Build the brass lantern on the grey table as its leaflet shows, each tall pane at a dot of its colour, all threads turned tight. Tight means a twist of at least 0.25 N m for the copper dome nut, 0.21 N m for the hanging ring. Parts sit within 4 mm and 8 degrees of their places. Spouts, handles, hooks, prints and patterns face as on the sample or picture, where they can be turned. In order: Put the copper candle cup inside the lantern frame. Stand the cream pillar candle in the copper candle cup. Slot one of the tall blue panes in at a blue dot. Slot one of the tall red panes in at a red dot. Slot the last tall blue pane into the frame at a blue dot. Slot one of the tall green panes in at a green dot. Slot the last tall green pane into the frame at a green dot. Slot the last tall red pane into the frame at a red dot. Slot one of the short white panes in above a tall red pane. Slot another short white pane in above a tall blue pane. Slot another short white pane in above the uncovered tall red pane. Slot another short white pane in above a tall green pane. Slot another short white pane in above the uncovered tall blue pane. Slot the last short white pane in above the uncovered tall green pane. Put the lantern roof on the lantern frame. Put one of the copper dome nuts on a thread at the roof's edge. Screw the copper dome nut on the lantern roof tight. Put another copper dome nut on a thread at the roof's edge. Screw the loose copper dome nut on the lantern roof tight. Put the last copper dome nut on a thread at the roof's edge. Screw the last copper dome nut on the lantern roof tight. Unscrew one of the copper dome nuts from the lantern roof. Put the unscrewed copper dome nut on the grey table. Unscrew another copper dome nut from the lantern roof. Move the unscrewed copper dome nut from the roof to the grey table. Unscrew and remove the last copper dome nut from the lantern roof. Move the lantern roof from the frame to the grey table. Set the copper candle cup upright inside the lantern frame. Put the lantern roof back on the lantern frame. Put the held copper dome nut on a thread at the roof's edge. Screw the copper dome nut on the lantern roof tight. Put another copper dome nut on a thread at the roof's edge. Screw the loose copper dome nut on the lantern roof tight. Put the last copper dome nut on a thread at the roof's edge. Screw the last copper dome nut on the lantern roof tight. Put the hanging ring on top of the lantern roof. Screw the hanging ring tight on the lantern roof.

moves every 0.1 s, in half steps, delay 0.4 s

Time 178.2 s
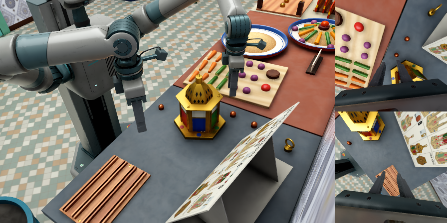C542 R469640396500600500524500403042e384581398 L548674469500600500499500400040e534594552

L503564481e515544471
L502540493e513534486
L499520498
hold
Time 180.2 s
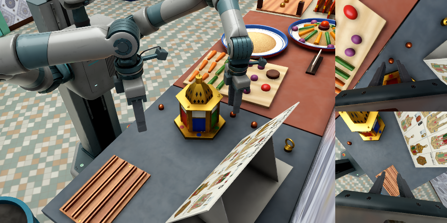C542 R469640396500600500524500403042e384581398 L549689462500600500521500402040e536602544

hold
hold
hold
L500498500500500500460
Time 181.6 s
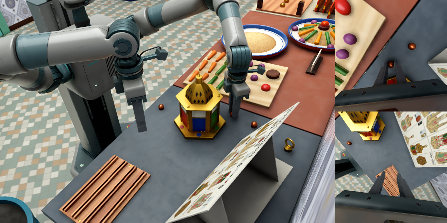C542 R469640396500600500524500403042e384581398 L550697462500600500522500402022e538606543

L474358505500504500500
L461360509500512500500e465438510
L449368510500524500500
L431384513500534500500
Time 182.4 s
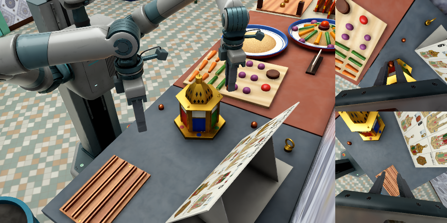C542 R470640396500600500524500403042e385581398 L543661463501600500514500401022e530591548

L400464520501548502500
L409474517501546502500
L421484516501542502500
L437502514500530500500e494492502
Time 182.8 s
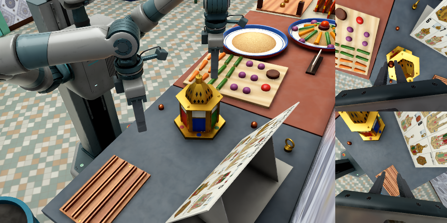C542 R469640396500600500524500403042e385581398 L527649466501600500487500401022e526584551

L451514510
L469516507
L483510505
hold
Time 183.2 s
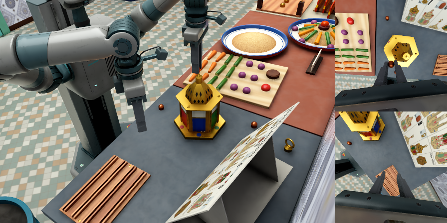C542 R469640396500600500524500403042e385581398 L512645469500600500460500408022e524580553

hold
hold
L501512502501498502500
L501530502
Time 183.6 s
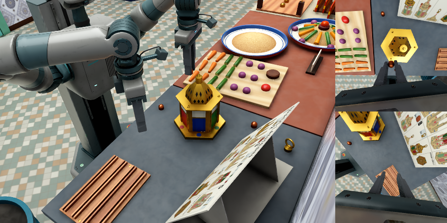C542 R469640396500600500524500403042e385581398 L508647469500600500458500409022e523580553

L501550502
L501560502
L501554502
L499540502
L499526502
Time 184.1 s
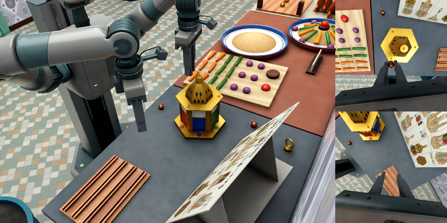C542 R469640396500600500524500403042e385581398 L508649469500600500459500409022e524580553

L499520502
hold
hold
hold
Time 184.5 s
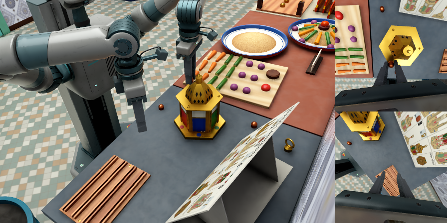C542 R470640396500600500524500403042e385581398 L508658469499600500459500409022e527584552

hold
hold
hold
L498500501500500500504
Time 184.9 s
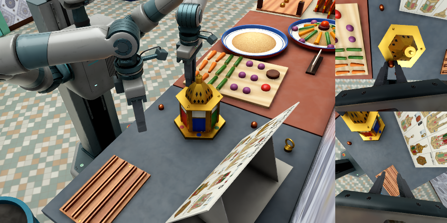C542 R470640396500600500524500403042e385581398 L508661470499600500459500409023e528585552

L496502501
hold
L497504503500506500500
L497504503500540500500
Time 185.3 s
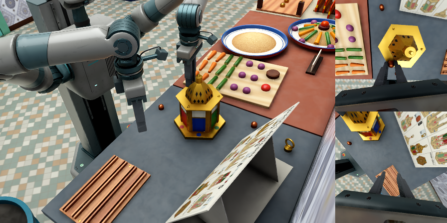C542 R470640396500600500524500403042e385581398 L508661470499600500459500409022e528585552

L497504503500580500500e519528495
L497504503500610500500
L497504503498624501500
L497504503498626501500
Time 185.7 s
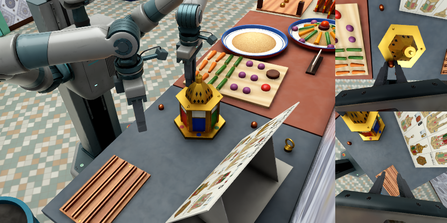C542 R470640396500600500524500403042e385581398 L508661470499600500458500409023e528585552

L497504503500628500500e526546489
L499504502500628500500
L499504502500616500500
L499502502500546500500
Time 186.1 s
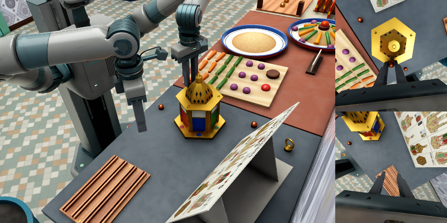C542 R470640396500600500524500403042e385581398 L508661469500600500414500448023e531590551

L499504502500464500510e494490500
L499504502500400500505
L499502502500372500500
L499498502500366500500
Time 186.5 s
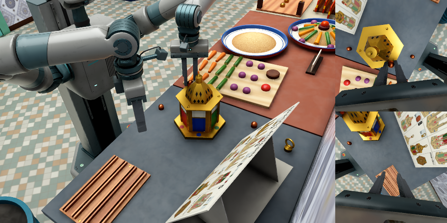C542 R469640396500600500524500403042e385581398 L508661469500600500401500514023e535597550

L499496502500364500500e473456506
L499498502500364500500
L499498502500378500500
L498498501500452500500
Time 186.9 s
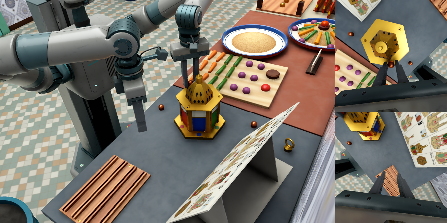C542 R470640396500600500524500403042e385581398 L508662470500600500406500465028e533594551

L498498501500540500488e509514495
L501498502500608500500
L501498502498636501500
L500498500498646501500
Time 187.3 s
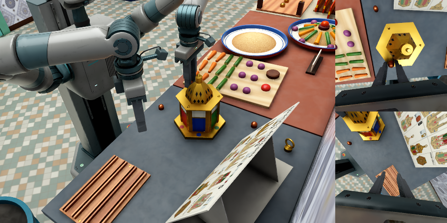C542 R469640396500600500524500403042e385581398 L508662470499600500454500411028e528586552

L500498500498648501500e530550489
L500498500498648501500
L498498501498632501500
L498498501498554501500
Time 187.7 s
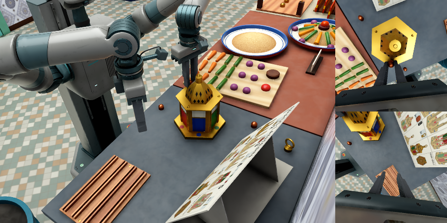C542 R470640396500600500524500403042e385581398 L508662470500600501415500447022e531590551

L498498501500464500510e494492500
L498498501500394500506
L498498501500364500500e475456507
L498498501498356501500
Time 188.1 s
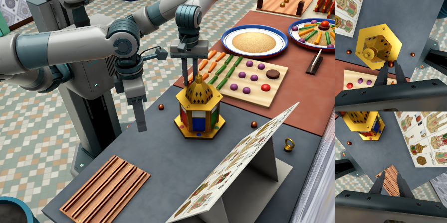C542 R470640396500600500524500403042e385581398 L508662470500600501403500523022e535598550

L499498502498354501500
L499498502500352500500e471454506
L499498502500368500500
L500498500500446500500
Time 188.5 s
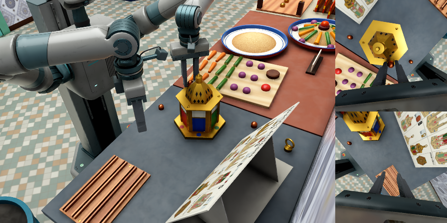C542 R469640396500600500524500403042e385581398 L508662469500600500408500461028e532592551

L498498501500536500488
L501500502500606500500e524538491
L500500500500636500500
L500500500500646500500
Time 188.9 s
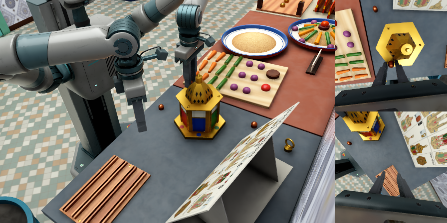C542 R469640396500600500524500403042e385581398 L508662470499600500454500411028e529587552

L500500500498648501500
L498500501498648501500e528550488
L498500501498634501500
L498500501500556500500
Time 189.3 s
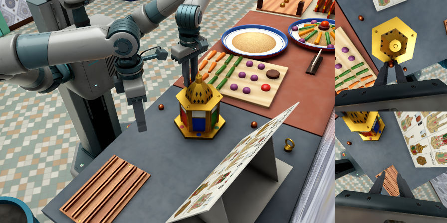C542 R470640396500600500524500403042e385581398 L508662470500600501411500455022e532592551

L498500501500466500510
L498500501500394500505e483470505
L498498501498364501500
L499496502500356500500
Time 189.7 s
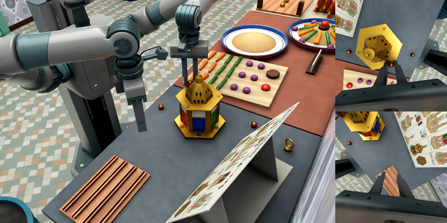C542 R470640396500600500524500403042e385581398 L508662470500600501403500523022e535598550

L499496502500354500500e473454508
L501498502500354500500
L500498500499368498500
L498498501499442498500
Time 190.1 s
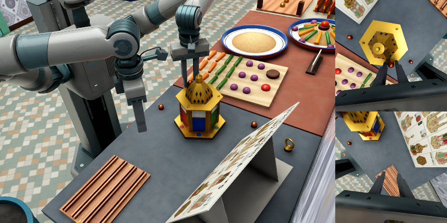C542 R469640396500600500524500403042e385581398 L508662469500600500404500471027e534595550

L499498502500530500488e507510496
L499498502500598500500
L501498502500628500500
L499500502500636500500
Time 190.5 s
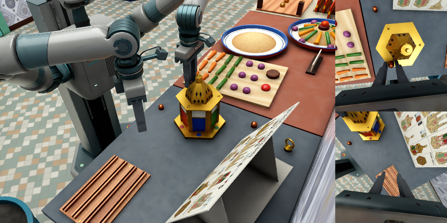C542 R469640396500600500524500403042e385581398 L508662469500600500456500410027e528586552

L499500502500636500500e526548490
L499500502500636500500
L499500502500628500500
L499498502501594502500
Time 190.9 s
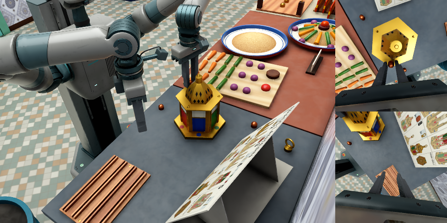C542 R470640396500600500524500403042e385581398 L508662470500600500418500443022e531590551

hold
hold
L499498502500504500500
hold
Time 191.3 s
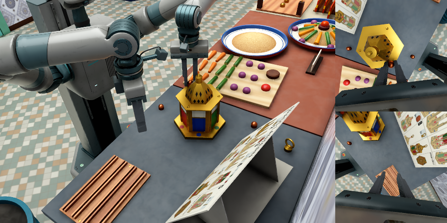C542 R469640396500600500524500403042e385581398 L508662470500600500401500515022e535597550

hold
L499498502500458500510e494486502
L499498502500414500505
L499498502500378500500
L499498502500366500500e477460507
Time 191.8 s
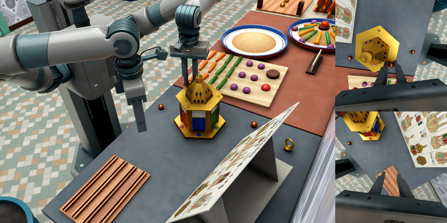C542 R469640396500600500524500403042e385581398 L508662470500600500404500529022e536599549

L498498501500364500500
L498498501500364500500
L498498501500364500500e470454504
L499498502500378500500
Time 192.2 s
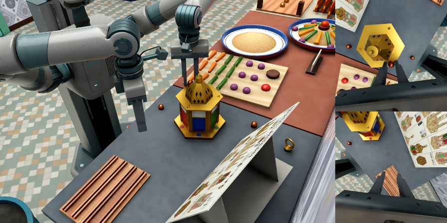C542 R469640396500600500524500403042e385581398 L508662470500600500401500483027e534594550

L501498502500452500500
L499498502500540500489
L501498502500608500500
L500500500498638501500e531548491
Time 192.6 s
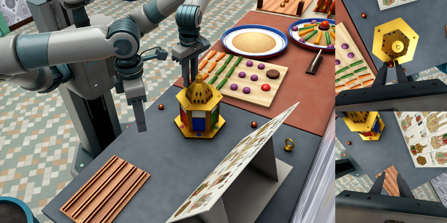C542 R470640396500600500524500403042e385581398 L508662469499600500441500419027e529587552

L500500500498646501500
L500500500498648501493
L500500500498648501500
L500500500498632501504e522544490
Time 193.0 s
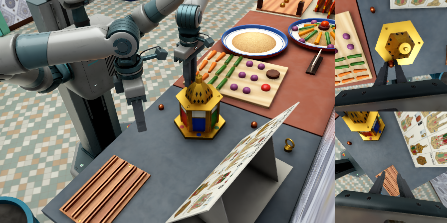C542 R469640396500600500524500403042e385581398 L508662470499600501435500424023e530589551

L498500501498554501500
L498498501498464501510
L498498501498394501505
L498498501500364500500e479460506
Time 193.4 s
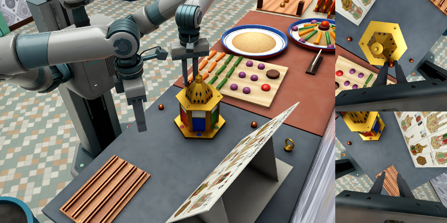C542 R470640396500600500524500403042e385581398 L508662470500600501400500496023e535596550

L498498501500356500500
L498498501500354500500
L499498502500354500500e469452507
L499498502500368500500
